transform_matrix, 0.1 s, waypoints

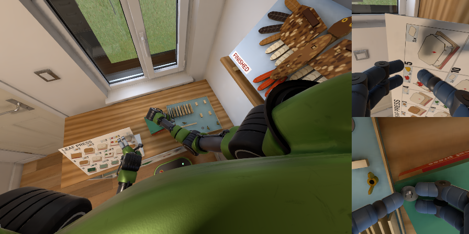R 460 -75 853, -1 -5 -100, 14 99 -5, 13, tips 0 -17 129, 12 14 130, -12 12 130. L 365 229 1050, 87 33 -37, -39 0 -92, 18, tips 0 18 146, 12 -17 146, -12 -17 147. Base. Head -20 64. Camera 90 -19 1771, 40 -15 -90, -34 -94 0
right matrix: -0.991 0.136 -0.008 0.460 0.136 0.989 -0.051 -0.075 0.001 -0.052 -0.999 0.853; gripper: 0.013; thumb: 0.000 -0.017 0.129; index: 0.012 0.014 0.130; middle: -0.012 0.012 0.130
left matrix: 0.303 -0.390 0.870 0.365 -0.944 0.000 0.329 0.229 -0.128 -0.921 -0.368 1.050; gripper: 0.018; thumb: 0.000 0.018 0.146; index: 0.012 -0.017 0.146; middle: -0.012 -0.017 0.147
base: 0.000 0.000 0.000
head: -0.343 1.126

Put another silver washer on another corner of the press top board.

right matrix: -0.991 0.136 -0.009 0.460 0.136 0.989 -0.051 -0.076 0.002 -0.052 -0.999 0.853; gripper: 0.022; thumb: 0.000 -0.020 0.129; index: 0.012 0.019 0.130; middle: -0.012 0.019 0.131
left matrix: 0.303 -0.393 0.868 0.366 -0.945 -0.005 0.328 0.229 -0.125 -0.920 -0.373 1.050; gripper: 0.017; thumb: 0.000 0.017 0.145
base: 0.000 0.000 0.001
head: -0.342 1.125
